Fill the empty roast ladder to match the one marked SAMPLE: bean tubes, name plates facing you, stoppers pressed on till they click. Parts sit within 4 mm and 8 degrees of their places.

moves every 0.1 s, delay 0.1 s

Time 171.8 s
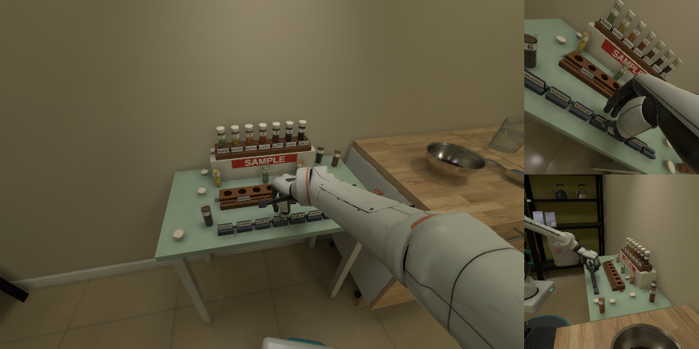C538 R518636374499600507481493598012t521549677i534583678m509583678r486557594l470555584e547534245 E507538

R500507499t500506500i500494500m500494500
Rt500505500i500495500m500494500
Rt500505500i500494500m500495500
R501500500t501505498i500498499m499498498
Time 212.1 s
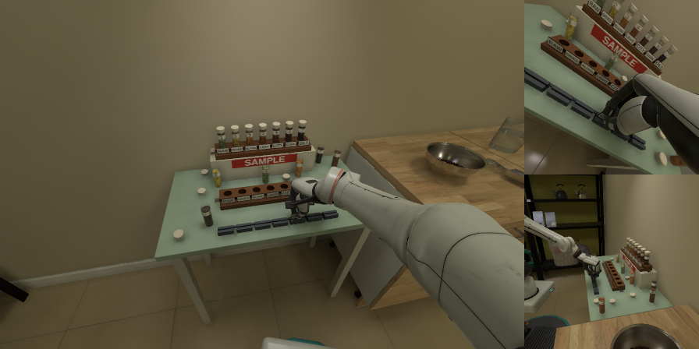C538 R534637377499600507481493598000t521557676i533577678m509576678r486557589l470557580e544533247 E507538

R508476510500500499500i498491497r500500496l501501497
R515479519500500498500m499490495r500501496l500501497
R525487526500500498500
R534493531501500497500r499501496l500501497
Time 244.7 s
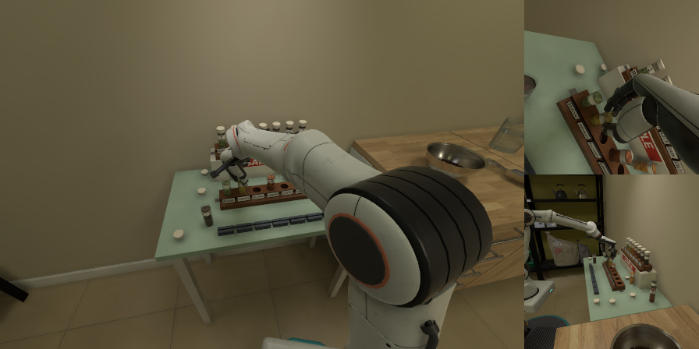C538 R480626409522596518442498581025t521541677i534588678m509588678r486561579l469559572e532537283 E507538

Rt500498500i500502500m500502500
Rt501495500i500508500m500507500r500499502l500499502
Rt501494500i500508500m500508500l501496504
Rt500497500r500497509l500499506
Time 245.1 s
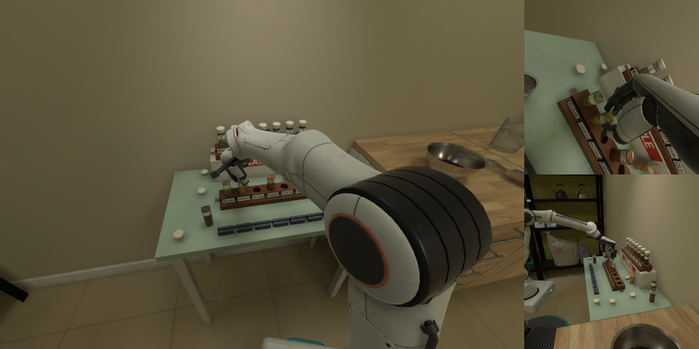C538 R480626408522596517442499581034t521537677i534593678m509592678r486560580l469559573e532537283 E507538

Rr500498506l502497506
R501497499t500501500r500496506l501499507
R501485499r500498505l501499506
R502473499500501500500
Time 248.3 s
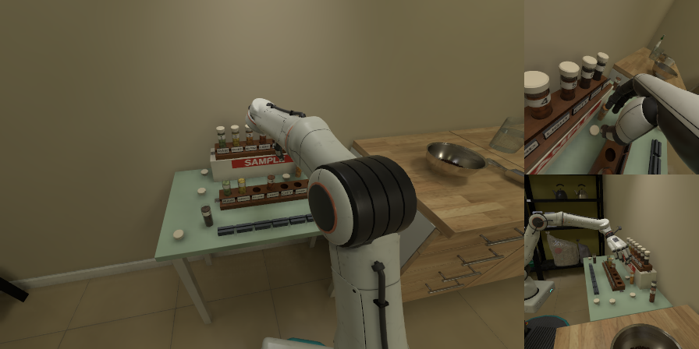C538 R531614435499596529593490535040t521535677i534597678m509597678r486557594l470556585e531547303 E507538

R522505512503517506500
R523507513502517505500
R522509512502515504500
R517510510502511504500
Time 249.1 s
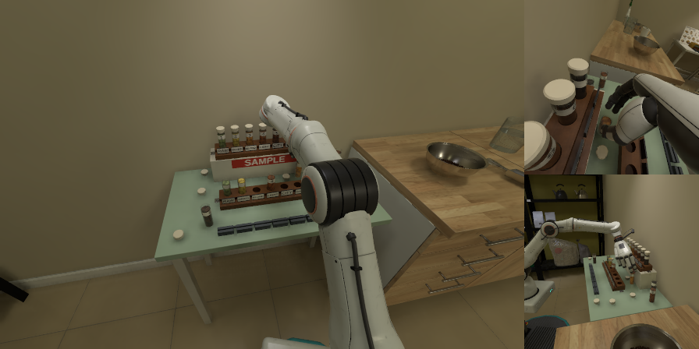C538 R544620444499594534600500502040t521535677i534597678m509597678r486557594l470556585e532556315 E507538

R500510499t500503500i500497500m500497500
R500520499t500505500i500495500m500495500
R501520499t500505500i500495500m500495500
R501512499t500504500i500494500m500495500
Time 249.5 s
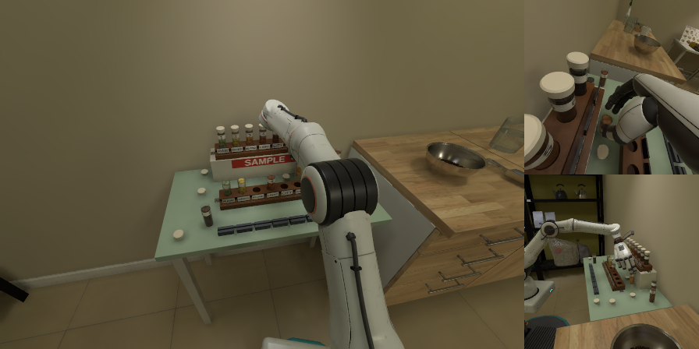C538 R544625444499594534600500502033t521539677i534593678m509594678r486557594l470556585e532556316 E507538

R501505498t500504500i500494500m500495500
Rt500504500i500494500m500495500
Rt500499500i500499500m500495500
Rm500494500
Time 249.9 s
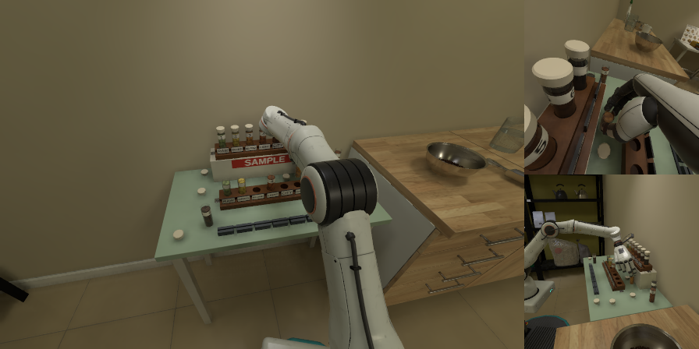C538 R544628444499594534600500502026t521541677i534588679m509588678r486557594l470556585e532556316 E507538

Rt501509497i499494498m500497498r499500499l500500499
R500498499t501519495i498490497m500495497r500500496l500500496
R500489498500499500500t501517496i499492498m500497497l501500496
R499477495500497500500t501516497i499492498m500495498r500500496l501501496
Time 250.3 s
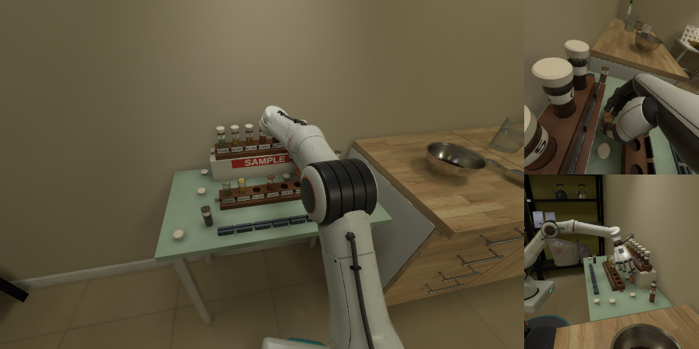C538 R544627443499594534600500502023t521542676i534587678m509587678r486557591l470556583e532556315 E507538

R495469485500493500500t502517496i498490497m500493497r500500496l501501496
R490469474500488500500r500500496
R487474467500484500500t502518495i498489497m499492497r500501496l500501497
R485481465500483500500t503520494i498488496m499491496r500501496l500501497
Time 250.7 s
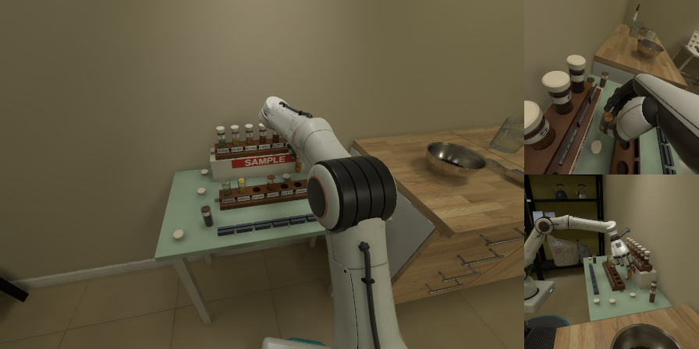C538 R540615436495594534599500516023t521543677i534588678m509587678r486557586l470557578e534545301 E507538

R485487466500483500500t503522493i498487496m499490496r499501496l500501497
R486490467500483500500r499501496l500501497
R486492468500483501500l500501497
R485493470499483501500r500502498
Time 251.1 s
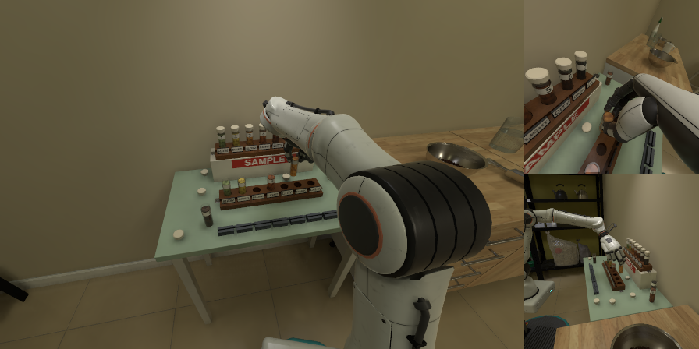C538 R533610421487594532591499542022t521544676i534588678m508587677r486558582l469558574e538536281 E507538

R484493471499482500500
R482494472500482500500
R481495474500483500500r499502499l500501499
R478496476499483500500
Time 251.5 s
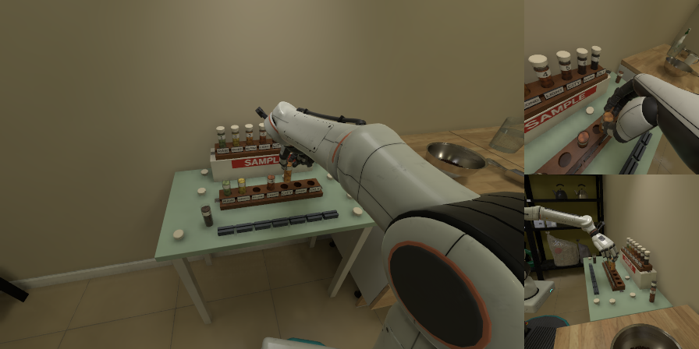C538 R524608409479594527576498565022t521544676i534588678m508586677r486559580l469559573e542533266 E507538

R474497479499483501500
R471499485499483501500
R466502496500482501500
R463505507500482501500
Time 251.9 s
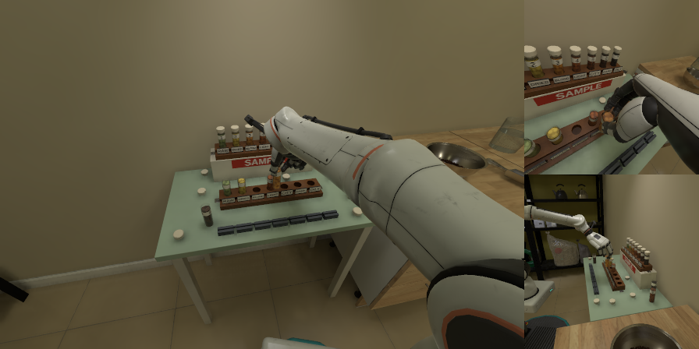C538 R512608401473594520557498582022t521544676i534588678m508586677r485561580l469560572e543533261 E507538

R467510519499484500500
R472514525500486501500
R481518521500490502500
R492516512501494501500
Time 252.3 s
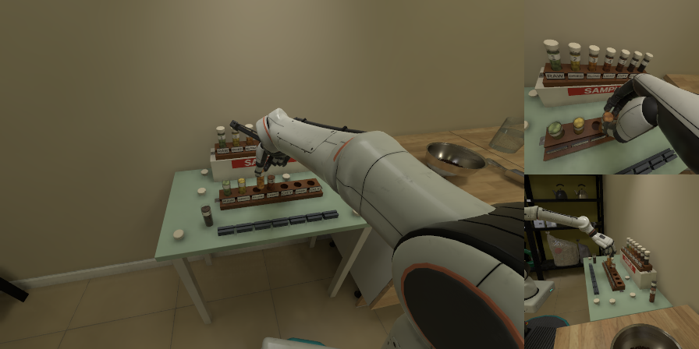C538 R497613408470595513536499593022t521544676i534588678m508586677r485561580l469560572e540534272 E507538

R498509505
hold
R502499500
R502499500
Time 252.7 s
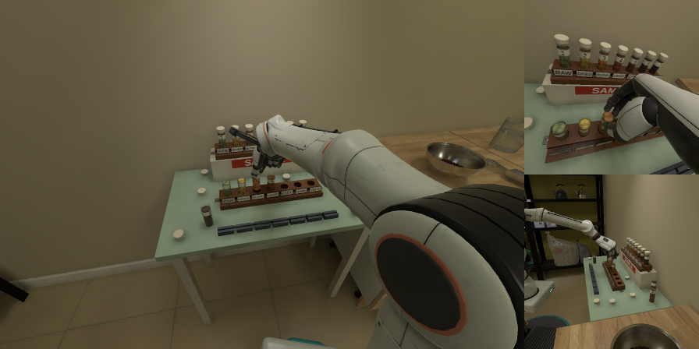C538 R496617410469594512532498595022t521544676i534588678m508586677r485561580l469560572e539534274 E507538

hold
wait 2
R501499500
hold
Rt504522494i497486496m500491497
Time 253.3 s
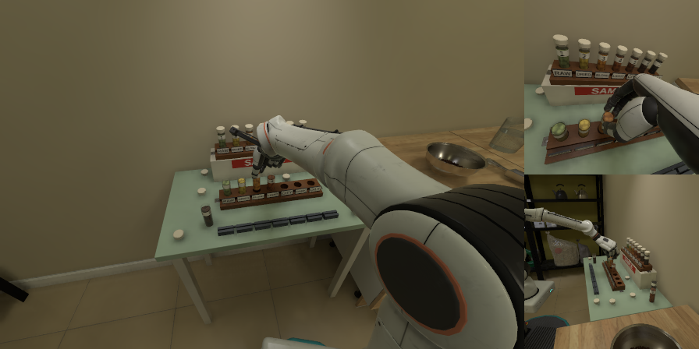C538 R496617411469594512533498595022t521544676i534588678m508586677r485561580l469560572e539534274 E507538

hold
hold
R501500499
R501502499
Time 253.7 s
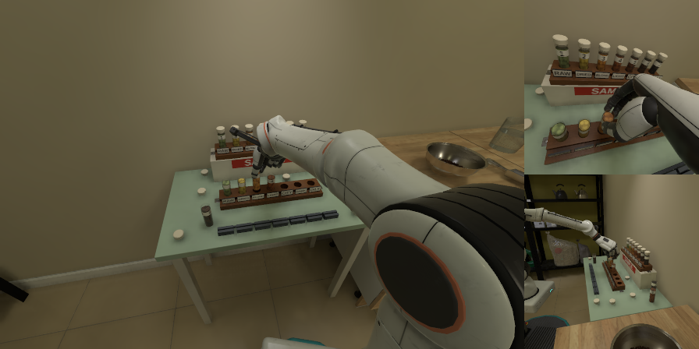C538 R496617411469594512533498594022t522543677i534588679m508586678r485561580l469560572e539534274 E507538

R501503499
R501504499
R501504499
R501504499
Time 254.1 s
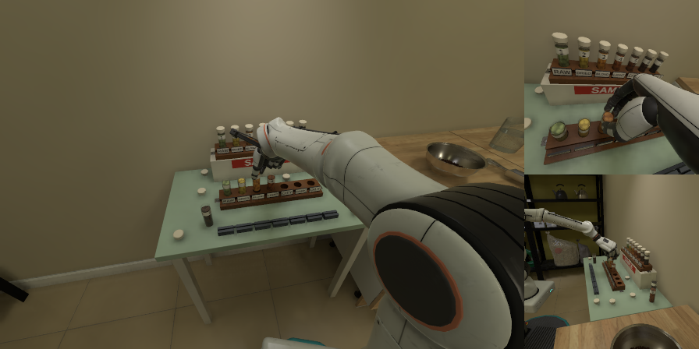C538 R496619411469594512533498595022t522543677i534588679m508586678r485561580l469560572e539535274 E507538

R501504499
R501504499
R501504499
R501504499
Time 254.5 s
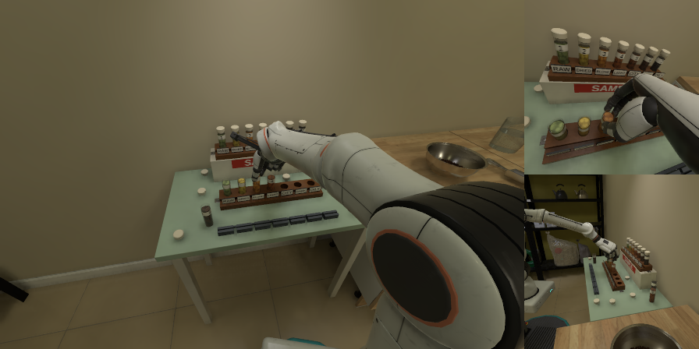C538 R496621411469594512533498594022t522543677i534588679m508586678r485561580l469560572e539535275 E507538

R501504499
R501505499
R501505499t502522493i498485495m500492496
R500504499
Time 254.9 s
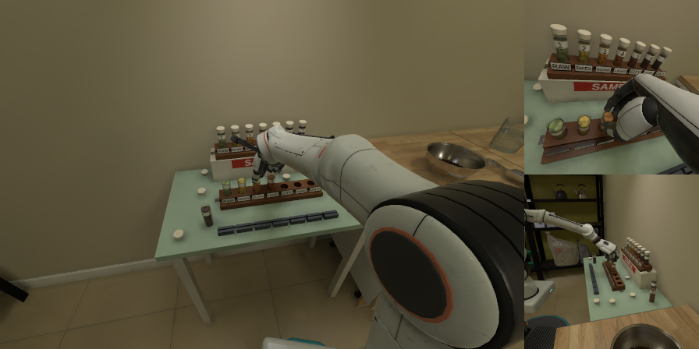C538 R496624411469594512533498595022t522543677i534588679m508586678r485561580l469560572e539535276 E507538

R500504499
R501504499
R501503499
hold
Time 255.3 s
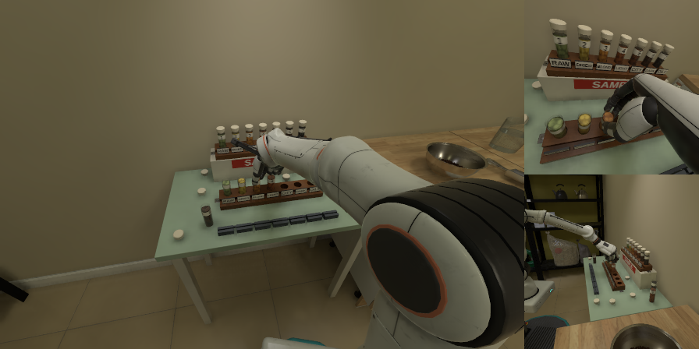C538 R496626411469594512533498595022t521544676i534587678m509586678r485561580l469560572e539535276 E507538

hold
Rt501511498i499493498m500496499
Rt500499500i500499500m500499500
Ri500501500m500501500
Rt500499500i500502500m500502500
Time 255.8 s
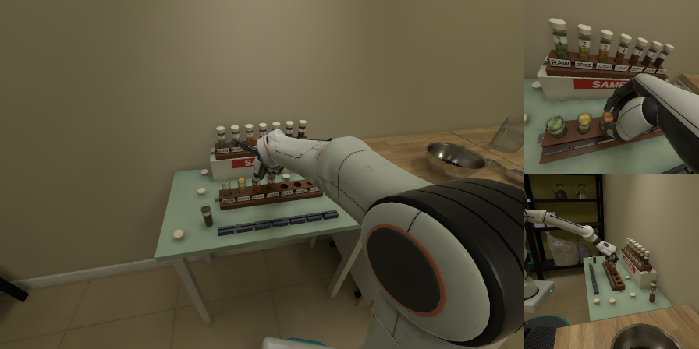C538 R496626411469594513533498594025t521541677i535588679m509587678r485561580l469560572e539535276 E507538

Rt500499500i500503500m500503500
Rt500498500i500503500m500503500
Rt500493500i499509500m500509500r500500504l501498504
Rt500494500i499507500r500499506l500498504
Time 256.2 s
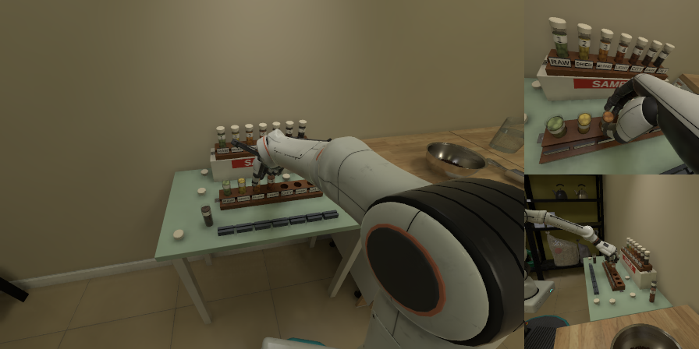C538 R496626411469594512533498594032t521539677i534593679m509592678r485561580l469559573e539535276 E507538

Rt501497500i499504499r501495507l501497508
Rr500498508l500499504
Rr500501505l502497505
Rr500501505l501498504
